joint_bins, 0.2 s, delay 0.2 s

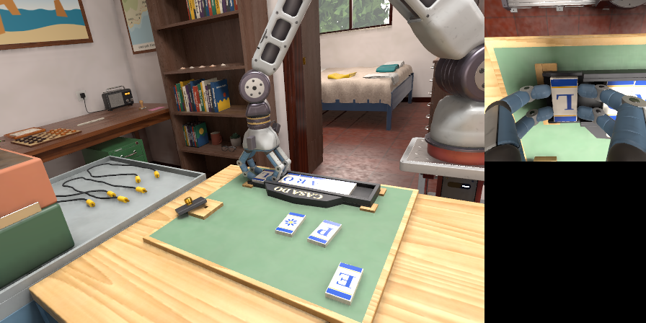R joints 58 35 114 0 31 -148, 569 -430 17, 0 0 -100, 0 100 0, 35, tips 18 -26 130, 18 25 130, -18 25 130, -18 -26 130. Torso joints 343. Base. Camera 1200 -5 369, -73 -58 -36, -58 81 -12

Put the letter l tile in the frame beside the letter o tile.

129 129 126 133 132 123 82 128 128 128 128 128 128 128 128 128 128 127 128 128 128 128 128
